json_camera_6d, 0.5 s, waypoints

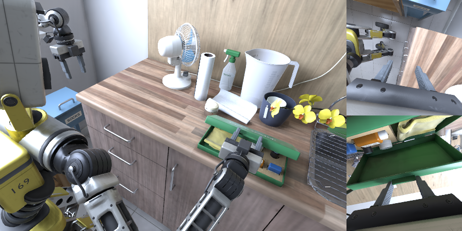R 243 67 648, 51 -49 71, -86 -37 36, 60. L -406 -179 838, 4 82 57, 51 -51 69, 60. Base. Camera 573, 7 -78 -62
{"right": {"position": [0.243, 0.067, 0.648], "rotation": [-0.081, 0.788, 0.611, -0.857, -0.368, 0.360], "gripper": 0.060}, "left": {"position": [-0.406, -0.179, 0.838], "rotation": [-0.857, -0.262, 0.444, 0.513, -0.506, 0.693], "gripper": 0.060}, "base": [0.000, 0.000, 0.000]}

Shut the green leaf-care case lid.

{"right": {"position": [0.223, 0.140, 0.672], "rotation": [-0.111, 0.819, 0.562, -0.857, -0.366, 0.364], "gripper": 0.054}, "left": {"position": [-0.405, -0.179, 0.838], "rotation": [-0.857, -0.263, 0.443, 0.513, -0.506, 0.693], "gripper": 0.060}, "base": [0.000, 0.000, 0.000]}
